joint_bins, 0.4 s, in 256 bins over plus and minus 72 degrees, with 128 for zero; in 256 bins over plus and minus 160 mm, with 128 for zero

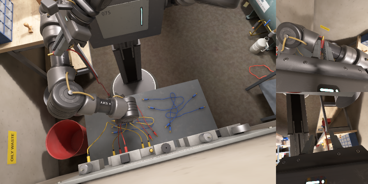R joints 95 2 -128 92 -74 47 150, 349 -147 239, -70 -26 -67, 34 -94 0, 45. L joints 129 -3 -69 108 -57 1 147, 320 -221 680, 20 -76 -61, -97 -26 0, 10. Torso joints 915. Base. Camera 649 -33 1078, -33 4 -94, 22 97 -4

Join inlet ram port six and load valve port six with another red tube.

117 133 126 132 132 115 132 105 128 128 128 128 128 128 128 0 128 128 128 128
